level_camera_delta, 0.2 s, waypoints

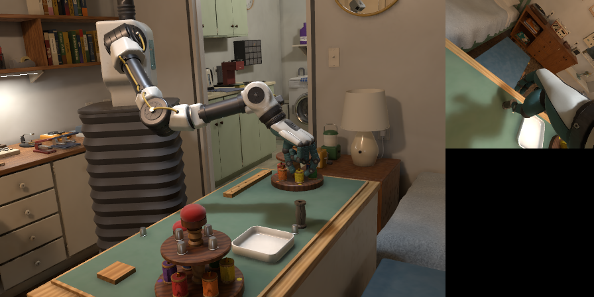R 182 321 1027, 0 100 0, 87 0 -49, 26, tips 15 26 124, 24 67 126, 6 68 125, -10 40 66, -21 39 60. Base. Camera 479, -2 24 97, 100 7 0

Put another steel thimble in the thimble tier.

R500500500500500500499t500500500i500499500m500500500r500500499l500500500 B505488465
